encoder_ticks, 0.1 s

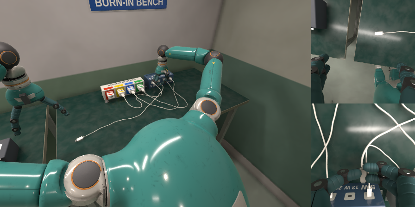R joints 145 87 -108 90 -69 86 123, 553 -360 75, 1 3 -100, 8 100 3, 4, tips 0 -11 129, 12 8 130, -12 11 131. L joints 141 97 -67 113 -56 115 -33, 391 301 224, -1 0 -100, 0 -100 0, 126, tips 0 75 145, 12 -74 147, -12 -74 147. Torso joints 297. Base. Camera -142 193 600, 63 -47 -62, -58 -81 2
3692,3043,819,3074,1269,3021,3447,4,0,-11,129,12,8,130,-12,11,131,3657,3148,1291,3337,1412,3357,1676,126,0,75,145,12,-74,147,-12,-74,147,297,0,0,2048

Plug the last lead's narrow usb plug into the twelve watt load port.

3639,3018,819,2968,1269,3002,3357,0,0,3,120,12,-1,124,-12,-2,124,3657,3148,1291,3337,1412,3357,1675,126,0,75,145,12,-74,147,-12,-74,147,297,0,0,2048
